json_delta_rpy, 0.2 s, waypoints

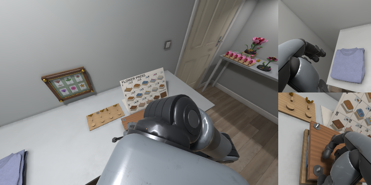R 237 -351 76, 0 -1 -100, 36 -93 1, 19, tips 17 21 108, 26 71 109, 6 44 75, -13 40 66. L 497 162 578, 0 0 -100, -100 0 0, 96, tips 17 13 122, 29 -106 123, 6 -107 125, -18 -107 121. Base. Head -70 45. Camera 79 -77 772, 25 -67 -70, -94 -35 0

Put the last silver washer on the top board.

{"right": {"position": {"x": 0.0, "y": 0.0, "z": 18.9}, "rotation": {"roll": 0.0, "pitch": 0.1, "yaw": 0.0}, "thumb": {"thumb_x": 0.1, "thumb_y": -0.6, "thumb_z": 0.0}, "index": {"index_x": 0.2, "index_y": 0.1, "index_z": 0.0}, "middle": {"middle_x": 0.0, "middle_y": 0.1, "middle_z": -0.7}, "ring": {"ring_x": -0.2, "ring_y": 0.1, "ring_z": -0.8}}, "left": {"position": {"x": -0.4, "y": 0.3, "z": 0.3}}, "head": {"pan": 0.1, "tilt": 0.0}}
